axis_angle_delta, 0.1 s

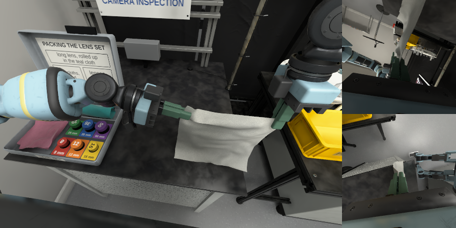R 440 -213 193, -18 -5 -98, -98 0 18, 2. L 444 5 185, 1 -97 -25, 99 4 -14, 2. Base. Head 8 50. Camera 204 11 466, 64 9 -77, 14 -99 0

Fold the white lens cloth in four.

right position: 1.5 0.0 -1.4; rotation: 0.14 -0.99 -0.06 0.4; gripper: 0.0
left position: 1.5 0.0 -1.4; rotation: 0.98 -0.18 0.06 0.8; gripper: 0.0
base: 0.0 0.0 0.0
